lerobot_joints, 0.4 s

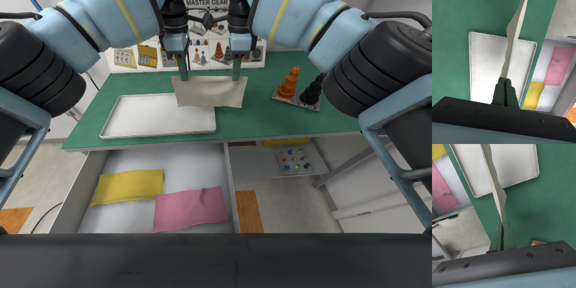R joints 129 1 -79 39 87 -103 -51, 655 -63 989, -1 -1 -100, 100 -1 -1, 2. L joints 129 8 -81 46 89 -103 -51, 655 102 989, 0 0 -100, -100 0 0, 2. Torso joints 348. Base. Head 0 54. Camera 207 0 1238, 58 0 -81, 0 -100 0
{"right_j1.pos": 129.0, "right_j2.pos": 0.7, "right_j3.pos": -79.4, "right_j4.pos": 39.1, "right_j5.pos": 86.6, "right_j6.pos": -103.4, "right_j7.pos": -50.9, "right_grip.pos": 2, "left_j1.pos": 129.0, "left_j2.pos": 7.6, "left_j3.pos": -80.7, "left_j4.pos": 46.2, "left_j5.pos": 88.5, "left_j6.pos": -103.0, "left_j7.pos": -51.2, "left_grip.pos": 2, "t1.pos": 348.1, "forward.pos": 0.0, "left.pos": 0.0, "turn_left.pos": 0.0, "pan.pos": -0.1, "tilt.pos": 54.4}

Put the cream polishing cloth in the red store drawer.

{"right_j1.pos": 129.0, "right_j2.pos": 0.9, "right_j3.pos": -79.4, "right_j4.pos": 39.5, "right_j5.pos": 86.6, "right_j6.pos": -103.4, "right_j7.pos": -50.7, "right_grip.pos": 5, "left_j1.pos": 129.1, "left_j2.pos": 7.5, "left_j3.pos": -80.8, "left_j4.pos": 46.2, "left_j5.pos": 88.5, "left_j6.pos": -103.0, "left_j7.pos": -51.1, "left_grip.pos": 5, "t1.pos": 348.0, "forward.pos": -5.8, "left.pos": 39.4, "turn_left.pos": 1.2, "pan.pos": -0.1, "tilt.pos": 54.4}
